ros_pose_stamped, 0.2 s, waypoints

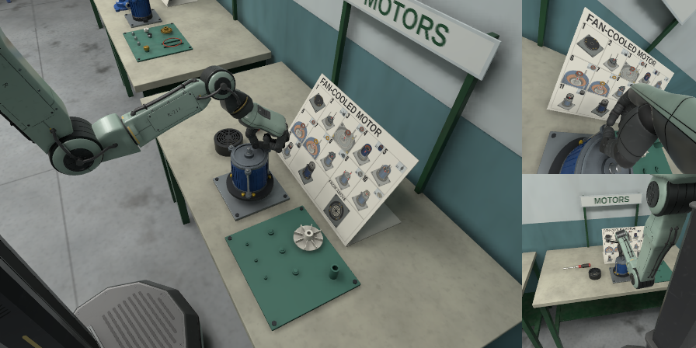R 603 -155 143, 0 0 -100, 74 -67 0, 0, tips 22 43 129, 25 67 131, 8 52 84, -13 49 75. Base. Camera 77 -704 835, 46 51 -72, 74 -67 0
pose: {position: {x: 0.6032, y: -0.1549, z: 0.1429}, orientation: {x: 0.913, y: 0.407, z: 0.002, w: 0.000}}
gripper: {position: 0.0000}
thumb: {thumb_x: 0.0223, thumb_y: 0.0433, thumb_z: 0.1286}
index: {index_x: 0.0249, index_y: 0.0666, index_z: 0.1309}
middle: {middle_x: 0.0079, middle_y: 0.0522, middle_z: 0.0842}
ring: {ring_x: -0.0133, ring_y: 0.0489, ring_z: 0.0749}
base: {forward: 0.0000, left: 0.0000, turn_left: 0.000}

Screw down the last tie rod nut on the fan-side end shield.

pose: {position: {x: 0.6027, y: -0.1546, z: 0.1420}, orientation: {x: 0.956, y: 0.293, z: 0.002, w: 0.000}}
gripper: {position: 0.0013}
thumb: {thumb_x: 0.0233, thumb_y: 0.0489, thumb_z: 0.1264}
index: {index_x: 0.0252, index_y: 0.0613, index_z: 0.1276}
middle: {middle_x: 0.0079, middle_y: 0.0521, middle_z: 0.0802}
ring: {ring_x: -0.0133, ring_y: 0.0489, ring_z: 0.0726}
base: {forward: -0.0006, left: 0.0000, turn_left: 0.000}
